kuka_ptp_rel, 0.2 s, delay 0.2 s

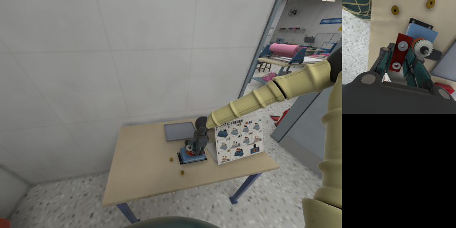R joints 129 34 29 125 101 45 -31, 591 -193 155, 0 0 -100, 99 16 0, 31. Torso joints 742. Camera 137 -4 786, 81 -3 -59, -4 -100 0

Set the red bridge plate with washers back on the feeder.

PTP_REL {A1 -1.10, A2 -0.57, A3 1.03, A4 -2.65, A5 1.43, A6 0.82, A7 -1.87}
GRIP(15.0)
